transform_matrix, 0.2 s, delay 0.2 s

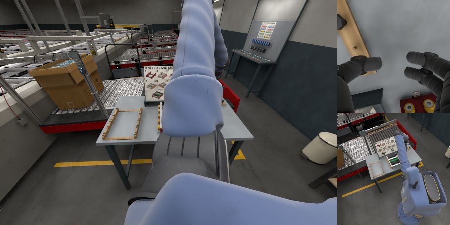R -12 -1050 87, 0 2 -100, 0 100 2, 39, tips 0 -31 159, 15 30 160, -15 30 160. Base. Head -74 37. Camera 76 -94 654, 22 -77 -60, -96 -28 0
matrix: -1.000 0.002 -0.001 -0.012 0.002 1.000 0.019 -1.050 0.001 0.019 -1.000 0.087; gripper: 0.039; thumb: 0.000 -0.031 0.159; index: 0.015 0.030 0.160; middle: -0.015 0.030 0.160
base: 0.000 0.000 0.000
head: -1.288 0.640

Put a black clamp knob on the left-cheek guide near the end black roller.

matrix: -0.818 -0.575 -0.006 -0.062 -0.575 0.818 0.008 -1.154 0.000 0.010 -1.000 0.069
head: -1.287 0.640
